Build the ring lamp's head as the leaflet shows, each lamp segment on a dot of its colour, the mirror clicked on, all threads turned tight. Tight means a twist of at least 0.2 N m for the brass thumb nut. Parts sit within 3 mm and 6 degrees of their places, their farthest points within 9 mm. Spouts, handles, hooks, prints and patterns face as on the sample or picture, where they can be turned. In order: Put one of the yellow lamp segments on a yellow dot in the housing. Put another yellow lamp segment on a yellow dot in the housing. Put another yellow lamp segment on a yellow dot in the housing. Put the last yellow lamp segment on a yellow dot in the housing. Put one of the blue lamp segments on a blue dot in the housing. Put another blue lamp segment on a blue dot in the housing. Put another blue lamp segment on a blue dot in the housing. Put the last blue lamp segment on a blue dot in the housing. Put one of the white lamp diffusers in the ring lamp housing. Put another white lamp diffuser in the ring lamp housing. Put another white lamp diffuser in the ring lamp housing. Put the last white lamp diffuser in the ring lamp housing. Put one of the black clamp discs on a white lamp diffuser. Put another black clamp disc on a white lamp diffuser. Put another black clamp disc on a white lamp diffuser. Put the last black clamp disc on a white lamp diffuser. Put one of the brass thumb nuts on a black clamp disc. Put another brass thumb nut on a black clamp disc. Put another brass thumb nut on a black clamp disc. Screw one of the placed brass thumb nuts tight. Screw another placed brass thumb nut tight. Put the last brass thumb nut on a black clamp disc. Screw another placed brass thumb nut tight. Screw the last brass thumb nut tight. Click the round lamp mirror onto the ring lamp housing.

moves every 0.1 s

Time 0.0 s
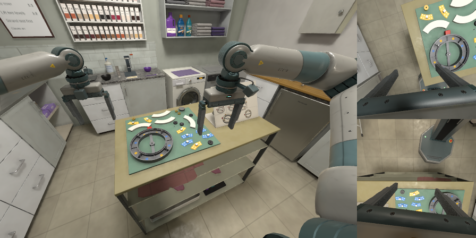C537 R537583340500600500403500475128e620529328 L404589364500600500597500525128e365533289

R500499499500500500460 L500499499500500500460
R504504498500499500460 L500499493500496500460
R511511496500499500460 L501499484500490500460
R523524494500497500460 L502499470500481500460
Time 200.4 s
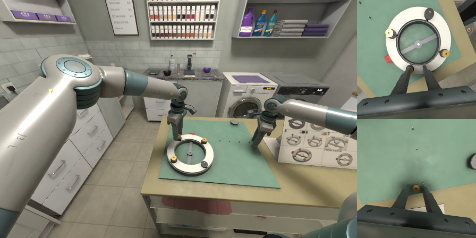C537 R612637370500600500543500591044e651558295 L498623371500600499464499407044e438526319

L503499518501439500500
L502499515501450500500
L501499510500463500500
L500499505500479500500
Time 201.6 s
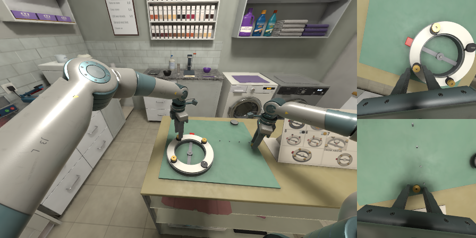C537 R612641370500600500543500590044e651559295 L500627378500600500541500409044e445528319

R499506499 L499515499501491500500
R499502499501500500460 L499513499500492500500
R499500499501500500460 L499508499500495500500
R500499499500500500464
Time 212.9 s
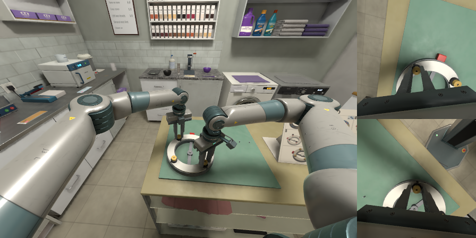C537 R531631334500600500421500438037e615557335 L500631378500600500598500521026e435552323

R499499498500429500500 L500499498500572500500
R500499498500436500500e500499501 L500499498500564500500
R500499498501457500500 L499499498500543500500
R499499499501479500500
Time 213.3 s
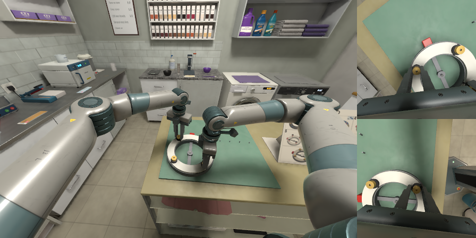C537 R531631334500600500484500401037e615557336 L500632378500600500586500448026e435554323

L499499498500507500500
hold
R500499499500500500500
hold
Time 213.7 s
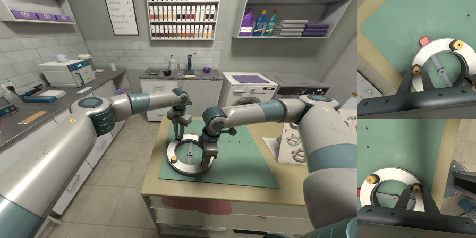C537 R531632334500600500490500401037e615557336 L500632378500600500582500443026e435554323

hold
R499498498500524500463 L499499498500476500511
R499498498500547500500 L499499498500452500500
R499499499500565500500e499501500 L499499498500435500500e504497500
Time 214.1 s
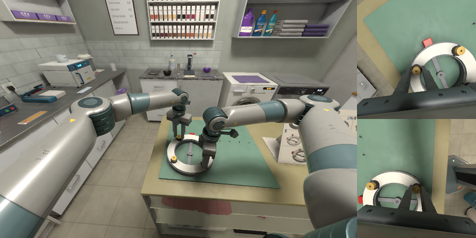C537 R531632334500600500467500405026e615558335 L500632378500600500593500464037e435554323

R499499499500570500500 L500499499500430500500
R499499499500571500500 L500498499500429500500
R499498499500571500500 L499499499500428500500
R499498499500571500500e500503500 L499499499500428500500
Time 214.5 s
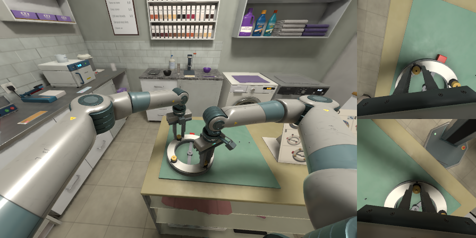C537 R531631334500600500408500461026e615558336 L500632378500600500589500545037e436551323

R499498499500572500500 L499499498501429500500
R499498499500572500500e500501500 L500499498501429500500
R499498499500572500500 L499499499501429500500
R499498499500572500500e500500500 L499499499500428499500e505493500
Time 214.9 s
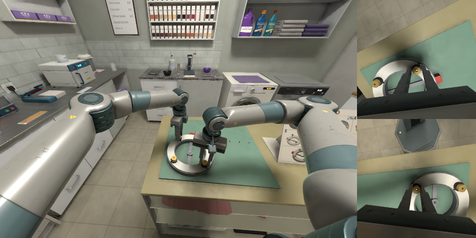C537 R531632334500600500410500544026e615559336 L500632378499600500525500597037e436550323

R499498499500572500500 L499498499500428499500
R500498499500571500500 L499499498500428500500
R500498499500571500500e501502499 L500498498500429500500
R500498499500571500500 L500499498500429500500
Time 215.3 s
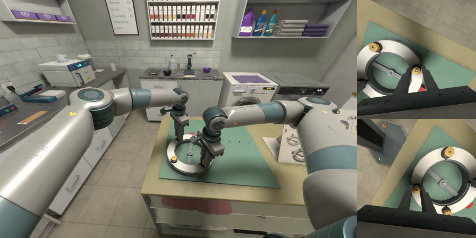C537 R531632334500600500474500596026e615560335 L500632378500600500443500582037e437547323

R500498499500572500500 L500498499501429500500
R499498499500572500500e501502500 L499500499501428500500
R499498499500572500500 L499499499501428500500
R499498498500572500500 L499499499500428500500
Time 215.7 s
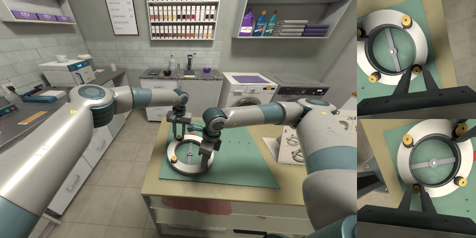C537 R531632334500600500556500583026e615561335 L500632378500600500401500511037e438544322

R499498498500572500500e500502500 L499498498500429500500
R499498498500571500500 L499498498500429500500
R499498498500571500500 L499498498500429500500
R499498498500571500500e499502500 L499498498501428500500
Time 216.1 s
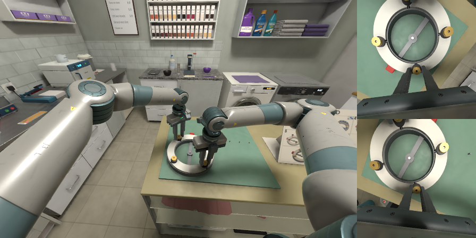C537 R531632334500600500599500513026e615562335 L500632378500600500426500432037e439541322

R499499498500572500500 L499499498500428500500
R499499498500572500500 L500499498500429500500e510490497
R499499498500572500500 L499498499500429500500
R499499498500571500500e499501500 L499499499500429500500
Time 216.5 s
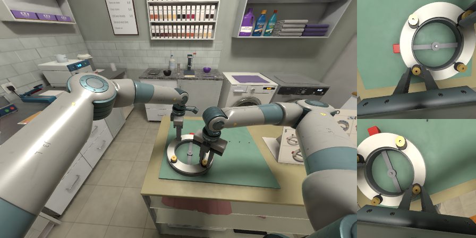C537 R531632334500600500575500433026e615562335 L500632378500600500502500400037e442536321

R499499498500554500500 L499499499500445500500
R499499498500531500511 L499499498500469500463
R499499499500495500500 L499498498500505500500
R499499499500463500500 L499498498500537500500
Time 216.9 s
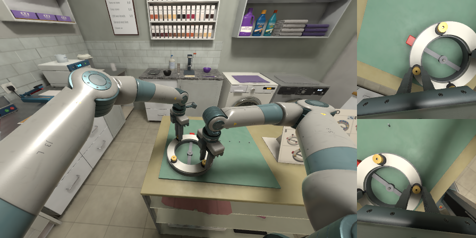C537 R531631334500600500539500408037e615562335 L500632378500600500545500411025e444534321

R499499499500441500500e500499500 L499498498500559500500
R499498498500432500500 L499498498500569500500
R499498498500429500500 L499498499500571500500
R500499498500429500500e500496500 L499498499500571500500
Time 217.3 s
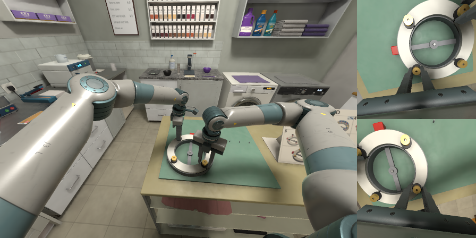C537 R531632334500600500591500459037e615562335 L500632378500600500472500404025e441538321

R500499499500429500500 L499498499500571500500
R500499499500429500500 L499498499500572500500
R499499499500428500500 L499498499500572500500
R499499499500428501500e501498499 L499498499500572500500
